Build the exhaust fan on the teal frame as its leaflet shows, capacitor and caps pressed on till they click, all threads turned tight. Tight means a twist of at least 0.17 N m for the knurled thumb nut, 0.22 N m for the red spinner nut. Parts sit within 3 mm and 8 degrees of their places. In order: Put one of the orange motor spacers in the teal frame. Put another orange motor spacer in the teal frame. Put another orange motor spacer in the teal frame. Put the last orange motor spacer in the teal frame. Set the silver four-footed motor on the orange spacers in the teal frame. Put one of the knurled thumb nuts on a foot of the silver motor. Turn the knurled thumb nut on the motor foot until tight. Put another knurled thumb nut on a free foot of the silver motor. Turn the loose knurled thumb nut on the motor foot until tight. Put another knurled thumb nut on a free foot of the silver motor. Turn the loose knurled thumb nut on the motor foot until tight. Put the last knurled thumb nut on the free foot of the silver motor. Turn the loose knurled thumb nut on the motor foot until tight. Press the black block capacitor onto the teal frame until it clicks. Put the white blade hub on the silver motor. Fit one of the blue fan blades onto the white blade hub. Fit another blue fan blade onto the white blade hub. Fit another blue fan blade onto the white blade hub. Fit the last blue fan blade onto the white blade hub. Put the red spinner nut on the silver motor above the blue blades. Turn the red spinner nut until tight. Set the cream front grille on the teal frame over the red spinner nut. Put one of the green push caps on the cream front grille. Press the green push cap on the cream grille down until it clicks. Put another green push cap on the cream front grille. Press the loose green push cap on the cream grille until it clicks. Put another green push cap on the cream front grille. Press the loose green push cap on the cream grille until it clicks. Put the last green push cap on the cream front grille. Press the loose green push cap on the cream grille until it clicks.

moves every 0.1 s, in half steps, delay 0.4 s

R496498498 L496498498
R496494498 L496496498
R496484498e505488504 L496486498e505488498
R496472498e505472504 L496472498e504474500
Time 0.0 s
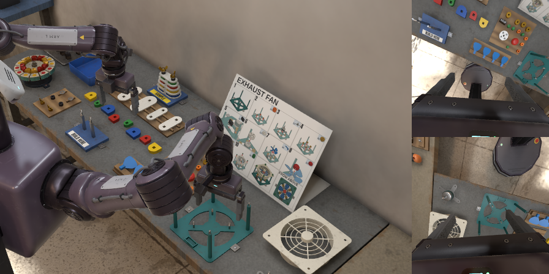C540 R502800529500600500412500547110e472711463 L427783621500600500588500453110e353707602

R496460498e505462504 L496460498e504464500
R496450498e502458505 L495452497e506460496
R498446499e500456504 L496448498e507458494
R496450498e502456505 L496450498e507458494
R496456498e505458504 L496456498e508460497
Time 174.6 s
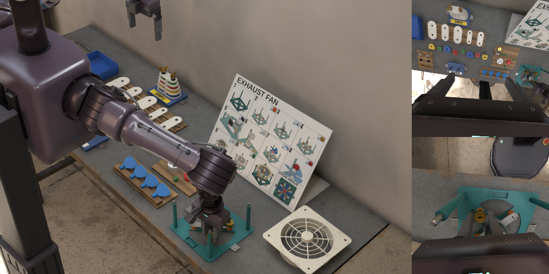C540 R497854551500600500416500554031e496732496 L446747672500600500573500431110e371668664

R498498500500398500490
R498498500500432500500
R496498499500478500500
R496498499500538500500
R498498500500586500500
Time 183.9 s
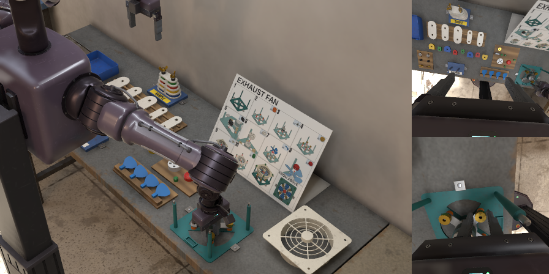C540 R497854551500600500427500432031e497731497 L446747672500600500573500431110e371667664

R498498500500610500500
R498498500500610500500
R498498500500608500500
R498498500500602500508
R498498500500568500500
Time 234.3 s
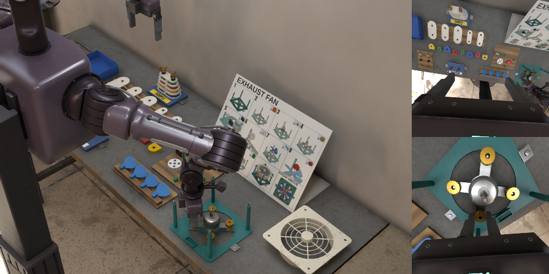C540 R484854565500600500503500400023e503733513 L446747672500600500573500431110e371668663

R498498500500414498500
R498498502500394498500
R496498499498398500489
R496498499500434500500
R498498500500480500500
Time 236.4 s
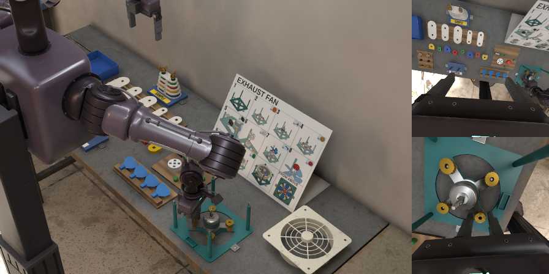C540 R484854565500600500453500412031e502734511 L446747672500600500573500431110e371668663

R496498499498398500489
R498498500500434498500
R498498500500480500500
R498498498500538500500e501500506
R498498500500586500500
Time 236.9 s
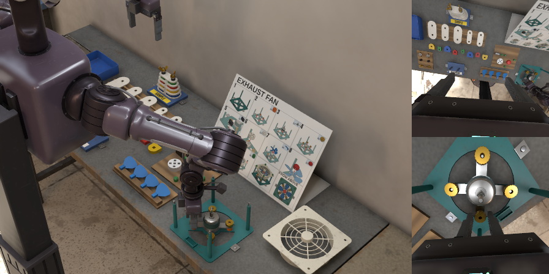C540 R484854565500600500516500401031e503733513 L446747672500600500573500431110e371668663

R496498499500606500500
R496498499500602500507
R496498499500566500500
R496498499500520500500
R498498500500462500500
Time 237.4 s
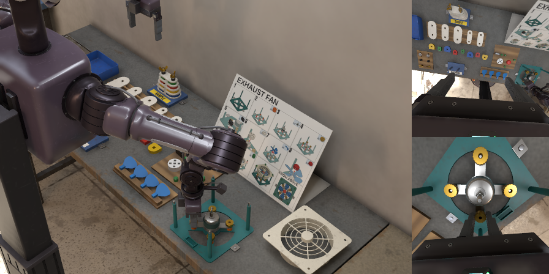C540 R484854565500600500493500400024e503733513 L446747672500600500573500431110e371668663

R498498500500414500500e507490517
R498498502500394500500
R498498502500398498490
R498500498500434498500
R498498498500480500500
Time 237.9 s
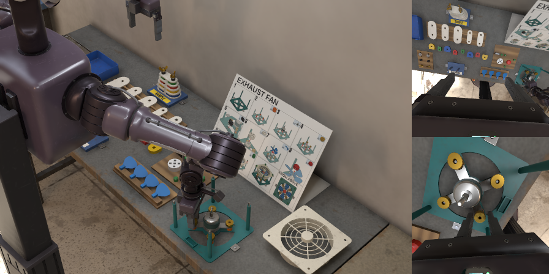C540 R484854565500600500475500403031e502734511 L446747672500600500573500431110e371668663

R498498500500538500500
R498498500500586500500
R498498500500606500495e496510499
R498498500500602500507
R498498500500566500500
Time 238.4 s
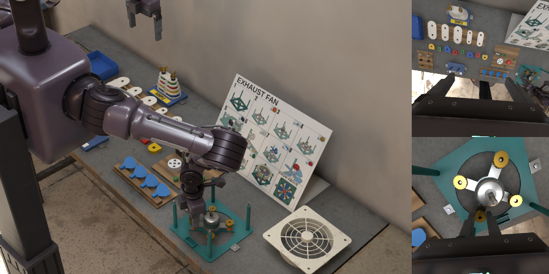C540 R484854565500600500530500405024e503732514 L446747672500600500573500431110e371668663

R498498500500520500500
R498498500500462500500
R496498499500416500500
R496500501500396500500e509490520
R496500499500398498490
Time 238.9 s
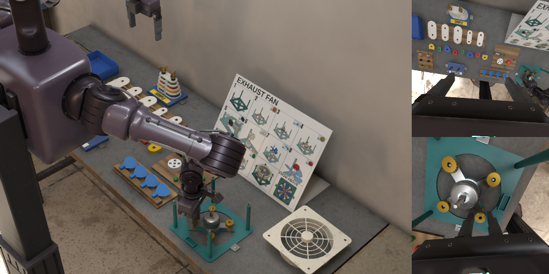C540 R484854565500600500455500411031e502734511 L446747672500600500573500431110e371668664

R498498500500432498500
R498498500500478500500
R498498500500538500500
R498498500500586500500
R498498500500606500500
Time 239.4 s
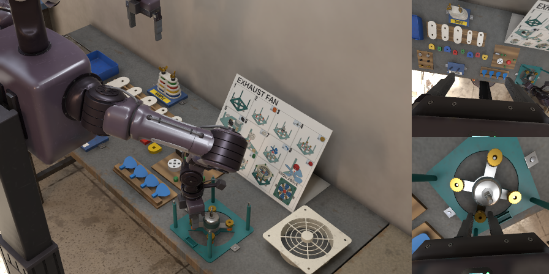C540 R484854565500600500530500405031e503732514 L446747672500600500573500431110e371668664

R498498500500602500507e498506498
R498498498500566500500
R498498498500522500500
R498498500500462500500
R496498501500414500500
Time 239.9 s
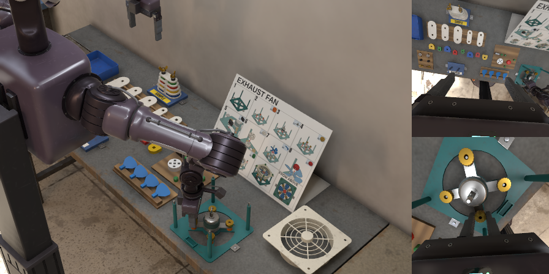C540 R483854565500600500473500404023e503734512 L446747672500600500573500431110e371668663

R496498501500394498500
R498498500500398498490e507488516
R498498500500434500500
R498498500500480500500
R498498500500538500500
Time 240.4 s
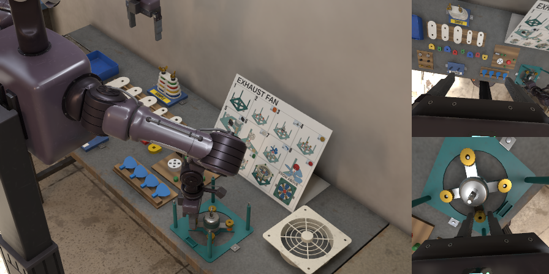C540 R484854565500600500495500400030e503733512 L446747672500600500573500431110e371668663

R498498500500586500500
R498498500500606500500
R498498500500600500507
R498498500500566500500
R498498500498522500500
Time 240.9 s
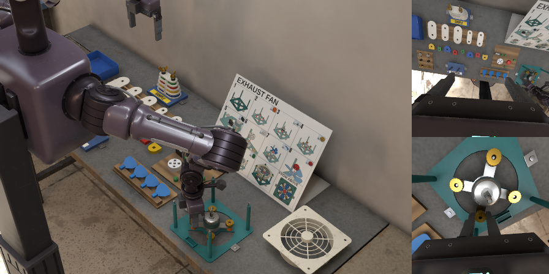C540 R484854565500600500513500401024e503732513 L446747672500600500573500431110e371668663

R498498500498462500500e505496515
R496498499500414500500
R496498499500394500500
R496498499500398500490e507490517
R498498500500434498500
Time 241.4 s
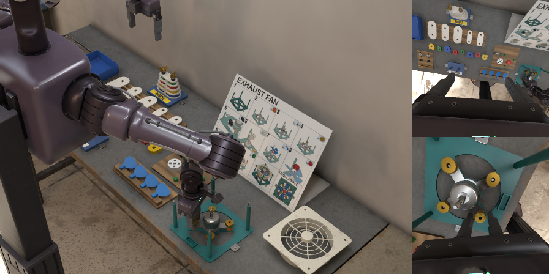C540 R484854565500600500459500409031e502735511 L446747672500600500573500431110e371668663

R498498500500480498500
R496500499500538500500
R498500500502586500500
R498500500500606500500
R498500500500602500507e498508498
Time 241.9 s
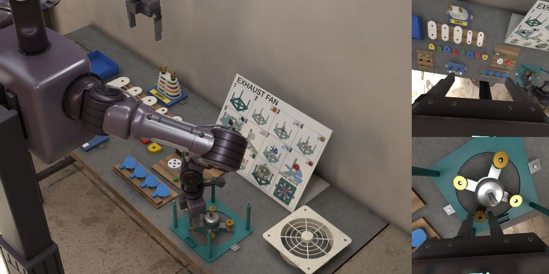C540 R484854565500600500534500406031e504732514 L446747672500600500573500431110e371668664

R498500500500566500500
R498498500500520500500
R498498500500462500500
R496498499500414500500
R496498499500394500500e507490517
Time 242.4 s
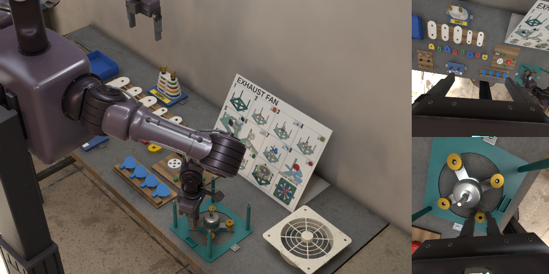C540 R484854565500600500459500409024e503734512 L446747672500600500573500431110e371668663

R496498499500398500490
R498498500500434498500
R498500500500480500500
R498498500500538500500
R498498500500586500500
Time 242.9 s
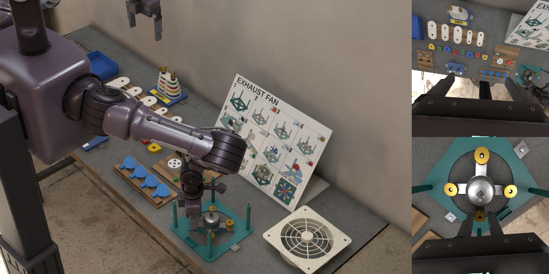C540 R484854565500600500516500401031e503733513 L446747672500600500573500431110e371668663

R498498500500606500495
R498498500500602500507e496508497
R498498500500566500500
R498498500500528500500
R496498499500508500500
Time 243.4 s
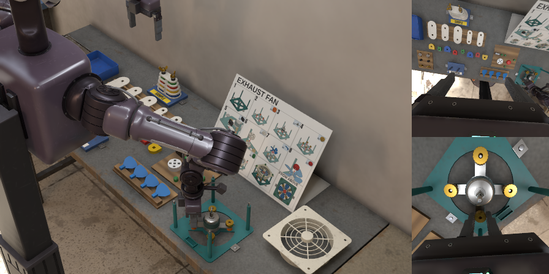C540 R484854565500600500493500400024e503733513 L446747672500600500573500431110e371668663

R496498499
hold
hold
hold
hold
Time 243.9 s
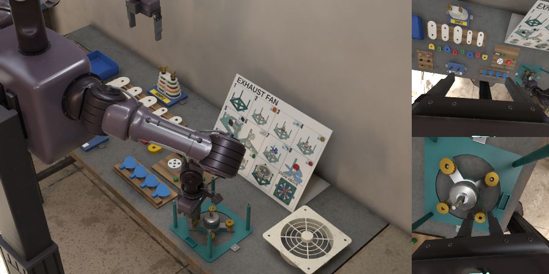C540 R484854565500600500453500412031e502734511 L446747672500600500573500431110e371668664

R498498500500454498500
R498498500500408498500
R498498502500394500500e509488520
R496500499500398500490
R498498500500432500500
R498498500500478500500
R498498500500538500500
R498498500500586500495
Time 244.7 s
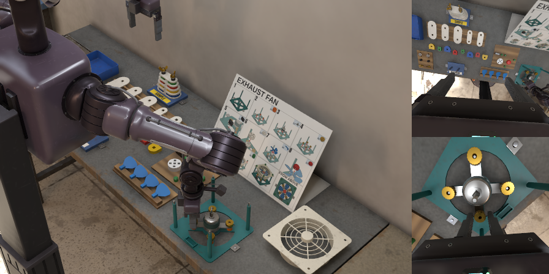C540 R483854565500600500505500400031e503733513 L446747672500600500573500431110e371668664

R498498500500606500500
R498498500500602500507e496508497
R498498500500568498500
R498498500500522498500
R498498500500462500500
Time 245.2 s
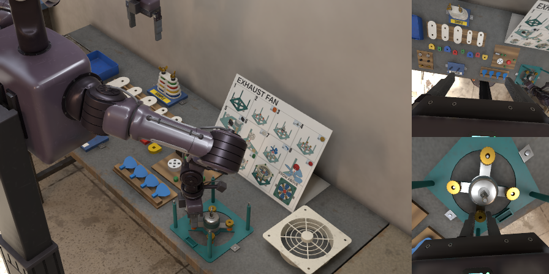C540 R484854565500600500503500400024e503733513 L446747672500600500573500431110e371668664

R498498500500414500500
R496498499500394500500
R496498499500398500490e509488520
R498498500500432498500
R498498500500480498500
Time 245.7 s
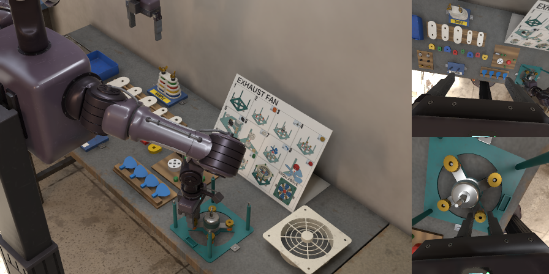C540 R484854565500600500466500406031e502734512 L446747672500600500573500431110e371667664

R496500499500538500500
R496500499500586500500
R496500499500606500500
R496500499500602502507
R498500500500568502500
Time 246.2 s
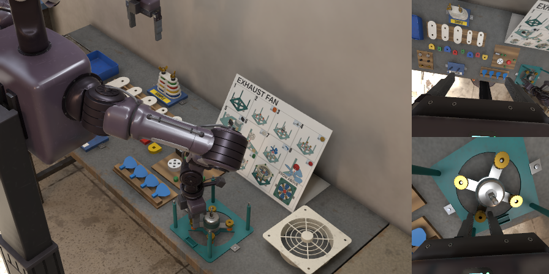C540 R484854565500600501534500406024e504732514 L446747672500600500573500431110e371668663

R498498500500522500500
R498498500500462498500e506492513
R496500499500414500500
R498498502500394500500
R498498500500398498490
